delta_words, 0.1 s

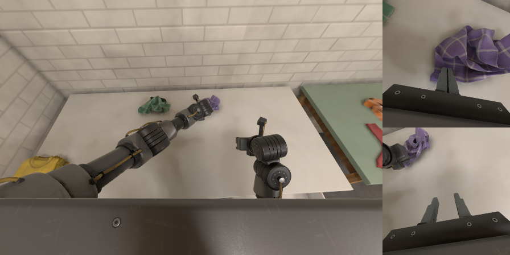R 231 566 291, 0 85 53, 100 0 0, 38. L 42 707 547, -9 87 49, 98 0 18, 1. Base. Head 0 57. Camera 1527, 0 84 54, 100 0 0

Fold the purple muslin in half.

R left 1 L left 3 up 14 near 4 tipaway 1 cw 1 tipleft 1 close 1 B500500500
